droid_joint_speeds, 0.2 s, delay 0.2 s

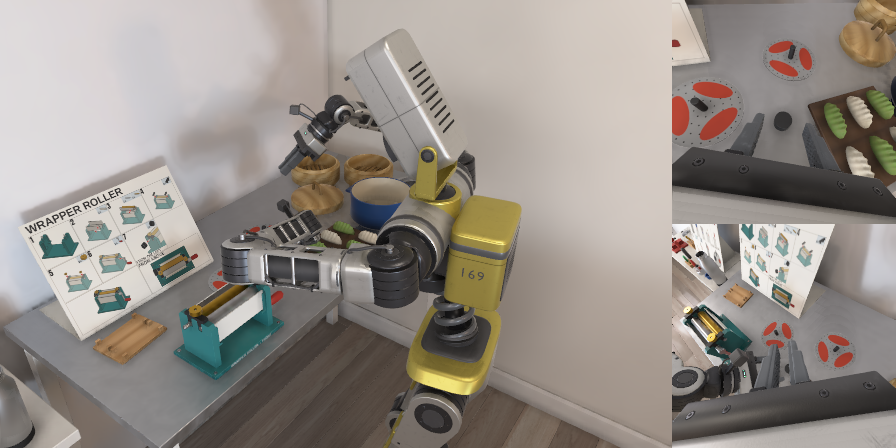R joints 82 64 -61 117 -95 67 14, 489 -185 1155, 56 45 -70, 63 -77 1, 13. L joints 84 7 -105 97 -142 52 71, 464 -136 946, 53 -47 -71, -66 -75 0, 54. Torso joints 455. Base. Camera -200 998 1794, 36 -78 -51, -91 -41 -1

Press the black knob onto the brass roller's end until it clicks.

[0.01, 0.01, 0.00, 0.01, -0.02, 0.03, 0.04, 0.88, -0.02, -0.02, 0.00, -0.04, 0.00, -0.01, -0.01, 0.50, 0.000, 0.000, 0.000, 0.00]
